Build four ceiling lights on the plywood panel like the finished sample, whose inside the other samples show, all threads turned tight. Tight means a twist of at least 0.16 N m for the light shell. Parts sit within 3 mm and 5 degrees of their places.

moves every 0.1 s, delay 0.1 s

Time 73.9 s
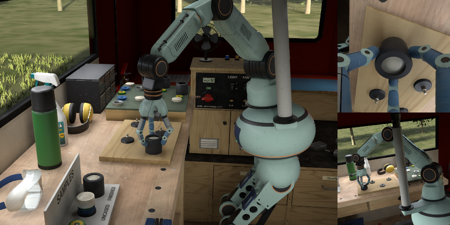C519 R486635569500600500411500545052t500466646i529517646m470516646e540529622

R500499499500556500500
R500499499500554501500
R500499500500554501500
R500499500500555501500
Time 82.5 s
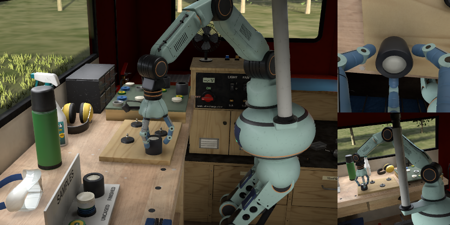C519 R486635569500600500551500586064t500460647i535521647m466520647e540530622

R500500500500461500500
R500500500500452500500
R500500500500450500500
R500500500500450500500
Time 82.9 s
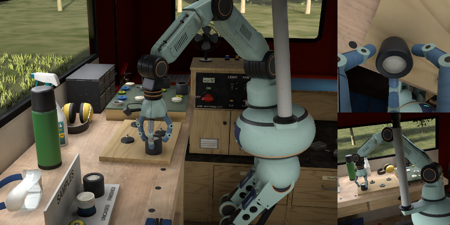C519 R486635569500600500505500600064t500460647i535520647m466520647e540530622

R500500500500451500500
R500500500500451499500
R500500500500451499500
R499500500500451500500
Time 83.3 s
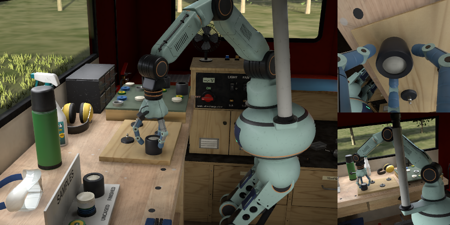C519 R487635569500600500435500576064t500460647i535520647m466520647e540530622

R500500500500451500500t500505500i495497500m504497500
R500500500500451500500
R500500500500454500500t500505500i495497500m504498500
R500501500500471500500t500505500i495497500m501500500
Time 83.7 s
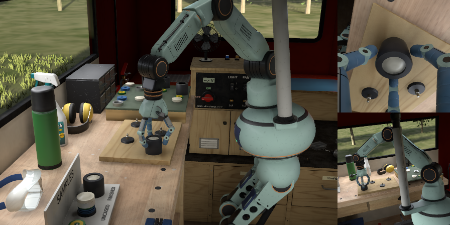C519 R486635569500600500401500513057t500464647i532518647m468518647e540529622

R500501500500490500500t500501500i498499500
Rt500505499i494496498m507497498
Rt500509497i488493496m514493496
Rt500513496i484490494m518491494
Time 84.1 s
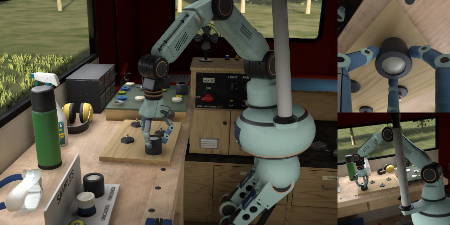C519 R486636569500600500401500486054t500466647i529517647m468517646e540529622

R500501500500504500500
R500501500500521500500
R500501500500539500500i484492494
R500500500500546500500m515491495
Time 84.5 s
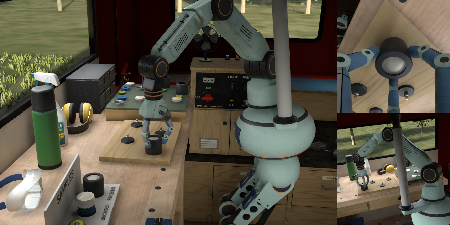C519 R486636569500600500400500508052t500467646i529516647m470517646e540529622

R500500500500548500500
R500500500500548500500
R500500500500548500500
R500500500500548500500
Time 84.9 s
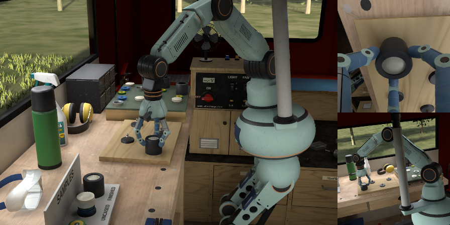C519 R486636569500600500431500572052t500467646i529516647m470517646e540530622

R500500500500548501500
R500500500500548501500
R500500500500545500500i483494494m514490495
R500500500500528500500
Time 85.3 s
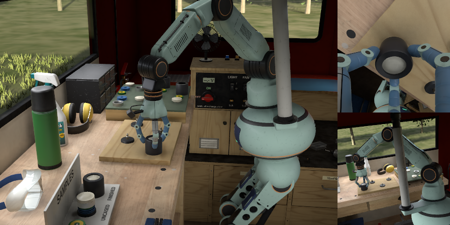C519 R486636569500600500496500600052t500467646i531515647m471519646e540530622

R500500500500510500500i480496494m511487495
Ri479499494m510485495
Ri478500494m509484495
Rt500509498i485496496m509491497
Rt500503499i494500499m502496499
Rt500499500i501500500m499501500
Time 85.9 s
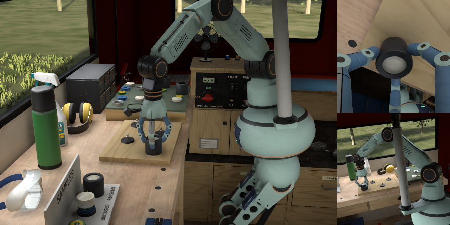C519 R487636569500600500511500599053t500467646i532513647m473521646e540530622

Rt500497500i502502500m497501500
Rt500495500i504503500m496502500
hold
Ri502503500m497500500
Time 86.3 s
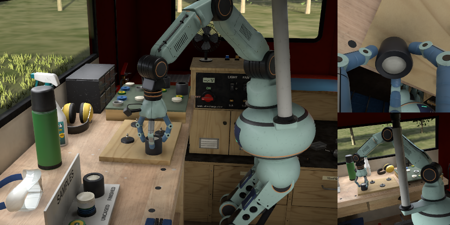C519 R486636569500600500512500599060t500462647i536515647m470522646e540530622

Ri500503500m497499500
R500499500i498503500m497498500
R500495500i498503500
R500489500t500505500i494500500m503496500
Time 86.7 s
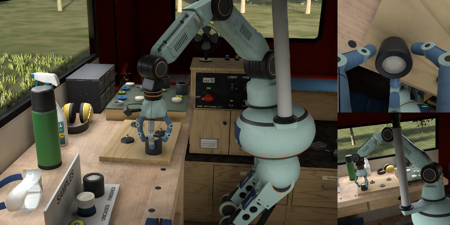C519 R486635569500600500512500599064t500461647i536518647m466521646e540530622

R500480501
R498473506500499500500i495498500
R494471519500496500500i497499499
R489474533500493500500t500506499i492496498m507496499
